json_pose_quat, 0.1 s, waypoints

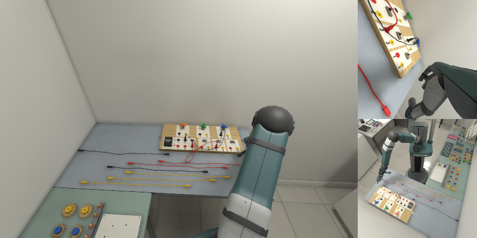R 461 -497 100, -14 -43 -89, 94 -34 1, 33, tips 15 13 109, 15 80 111, 6 43 75. Base. Camera 19 142 873, 72 -29 -63, -37 -93 0
{"arm": {"position": [0.461, -0.497, 0.100], "rotation": [0.139, 0.797, 0.558, -0.185], "gripper": 0.033, "thumb": [0.015, 0.013, 0.109], "index": [0.015, 0.080, 0.111], "middle": [0.006, 0.043, 0.075]}, "base": [0.000, 0.000, 0.000]}

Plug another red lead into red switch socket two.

{"arm": {"position": [0.434, -0.505, 0.077], "rotation": [0.137, 0.799, 0.551, -0.197], "gripper": 0.035, "thumb": [0.015, 0.014, 0.109], "index": [0.015, 0.081, 0.111]}}
